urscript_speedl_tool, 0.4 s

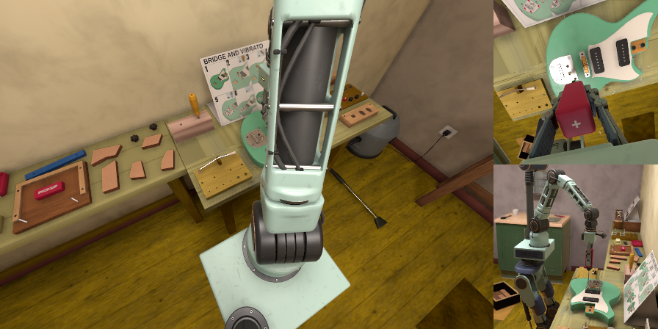R 91 486 546, 1 100 0, 88 -1 47, 41. Base. Camera 670, 0 83 55, 100 0 0

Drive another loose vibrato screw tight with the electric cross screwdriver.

speedl(in_tool([0.000, 0.000, 0.005, 0.00, 0.00, 0.00]), a=5)
rq_move(196)
set_base([0.000, 0.000, 0.000])
